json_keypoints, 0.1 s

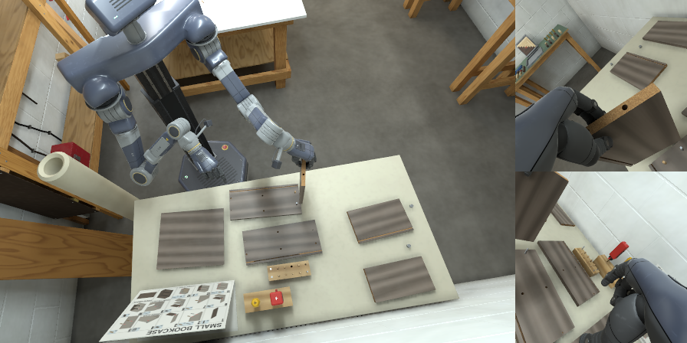R 453 -62 1047, 29 0 -96, 96 0 29, 51, tips 15 2 124, 15 92 126, 7 44 74, -10 40 66, -22 40 59. L 661 207 1076, 6 2 -100, -72 -69 -6, 8, tips 16 -36 124, 24 -59 125, 6 -59 125, -10 -43 56, -22 -42 51. Base. Camera 928 -154 2031, -35 20 -91, 65 76 -8
{"right": {"points": [418.3, -62.9, 1161.4, 419.1, -62.3, 1036.2, 487.3, -62.6, 1056.9], "thumb": [15.1, 1.8, 124.1], "index": [15.1, 92.1, 125.6], "middle": [6.5, 43.9, 73.9], "ring": [-9.7, 40.0, 65.6], "little": [-21.7, 39.6, 59.0]}, "left": {"points": [653.8, 203.8, 1195.5, 650.5, 196.9, 1075.0, 670.7, 216.3, 1076.6], "thumb": [15.5, -36.2, 123.7], "index": [23.6, -59.2, 125.1], "middle": [5.8, -59.1, 124.8], "ring": [-10.3, -43.0, 55.9], "little": [-22.2, -42.2, 50.6]}, "base": [0.0, 0.0, 0.000]}

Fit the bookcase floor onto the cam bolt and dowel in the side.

{"right": {"points": [418.2, -63.1, 1161.4, 418.9, -62.4, 1036.2, 487.3, -62.7, 1057.0], "index": [14.7, 92.7, 125.6], "middle": [6.5, 43.9, 74.0], "ring": [-9.7, 39.9, 65.6], "little": [-21.5, 39.6, 59.1]}, "left": {"points": [676.4, 197.7, 1181.8, 674.2, 191.3, 1061.5, 686.8, 206.9, 1062.2], "thumb": [23.5, -83.2, 92.6], "index": [18.3, -30.1, 109.1], "middle": [4.9, -34.8, 110.2], "ring": [-10.6, -42.5, 55.7], "little": [-21.5, -41.3, 51.0]}, "base": [0.0, 0.1, 0.000]}
